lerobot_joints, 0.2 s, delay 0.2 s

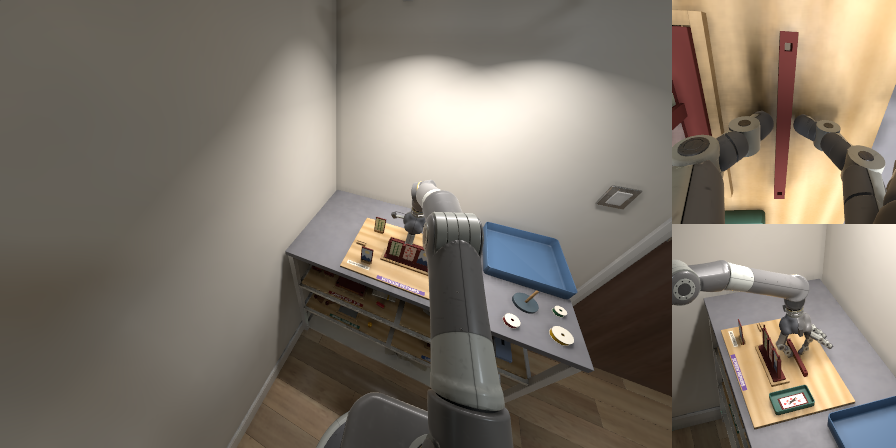R joints -11 60 -7 55 -14 73 -9, 794 97 39, 5 -1 -100, 99 -12 5, 19, tips 0 -23 176, 30 124 157, 0 20 178, -30 124 157. Torso joints 766. Camera 19 184 783, 70 24 -67, 32 -95 0
{"j1.pos": -11.1, "j2.pos": 60.5, "j3.pos": -7.0, "j4.pos": 55.2, "j5.pos": -14.3, "j6.pos": 73.0, "j7.pos": -8.5, "grip.pos": 13, "thumb_x.pos": 0.0, "thumb_y.pos": -22.9, "thumb_z.pos": 176.1, "index_x.pos": 30.3, "index_y.pos": 124.5, "index_z.pos": 157.1, "middle_x.pos": 0.0, "middle_y.pos": 19.9, "middle_z.pos": 178.5, "ring_x.pos": -30.3, "ring_y.pos": 124.5, "ring_z.pos": 157.0, "t1.pos": 766.2}

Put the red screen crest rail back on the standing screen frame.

{"j1.pos": -11.1, "j2.pos": 60.7, "j3.pos": -6.9, "j4.pos": 55.2, "j5.pos": -14.2, "j6.pos": 72.6, "j7.pos": -8.4, "grip.pos": 0, "thumb_x.pos": 0.0, "thumb_y.pos": -13.7, "thumb_z.pos": 176.1, "index_x.pos": 30.3, "index_y.pos": 124.7, "index_z.pos": 157.5, "middle_x.pos": 0.0, "middle_y.pos": 10.5, "middle_z.pos": 178.6, "ring_x.pos": -30.3, "ring_y.pos": 124.5, "ring_z.pos": 156.9, "t1.pos": 766.3}
